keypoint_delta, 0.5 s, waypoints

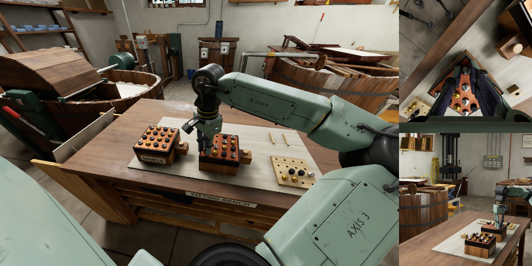R 24 358 341, 0 100 0, -57 0 82, 18. Base. Camera 485, 0 64 77, 100 0 0

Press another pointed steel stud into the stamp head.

R500506500490501516510501486 B500500500
